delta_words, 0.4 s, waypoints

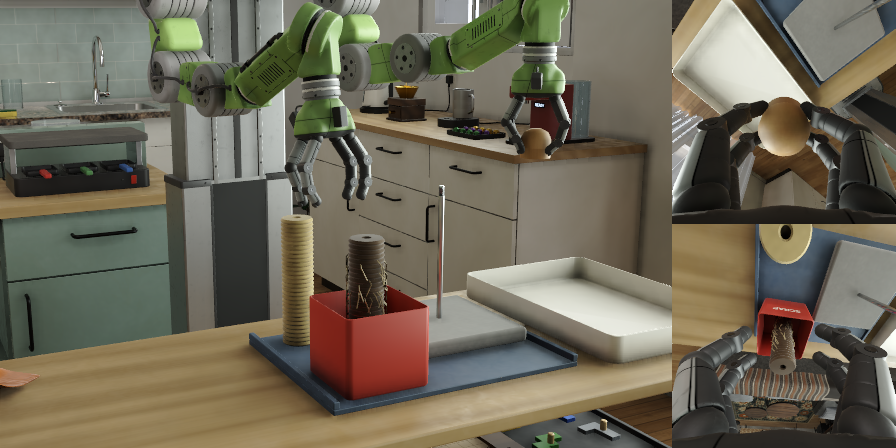R -8 272 1450, 10 99 -12, 80 -1 59, 70, tips 18 -43 146, 18 43 146, -18 43 146, -18 -43 147. L 359 229 1682, 0 100 0, -96 0 27, 33, tips 19 24 145, 18 -24 145, -18 -25 145, -18 25 146. Base. Camera 556, 0 22 98, 100 1 0

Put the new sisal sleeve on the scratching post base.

R left 57 down 8 away 86 ccw 1 tipleft 1 close 1t500500500m500500500r500499500 L right 0 tipaway 0 close 14t498472487i507541478m507541479r507457477 B500500500
